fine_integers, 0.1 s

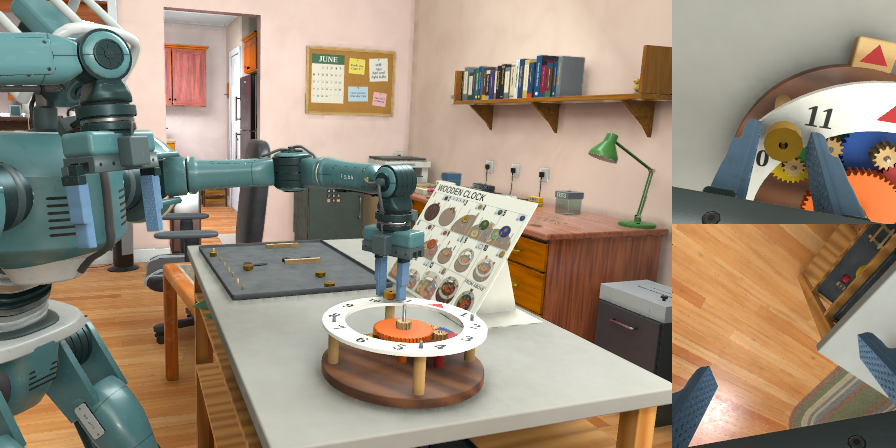R 363 -199 282, 12 0 -99, 0 100 0, 110. L 585 262 109, 0 0 -100, 93 -36 0, 35. Base. Camera 871 -772 424, -36 92 -17, 93 37 3
36342,-19931,28249,-16,30178,47,11000,58471,26217,10901,25853,17810,27,3547,0,0,0

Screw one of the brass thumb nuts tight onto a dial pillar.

36343,-19926,28276,-16,30175,47,11000,58460,26203,10913,24107,20113,32,47,-1,0,0
